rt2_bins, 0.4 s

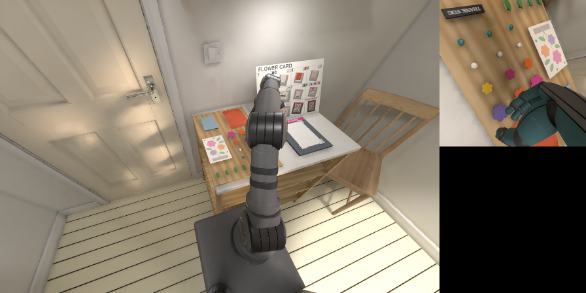R 506 -225 84, 27 -48 -83, -8 85 -52, 22, tips 13 22 104, 18 57 106, 4 57 105. Base. Head -18 50. Camera 13 135 578, 61 -20 -77, -31 -95 0

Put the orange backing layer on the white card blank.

0 180 178 126 108 126 136 182 128 128 128 128 128 128 128 128 128 128 128 128 128 128
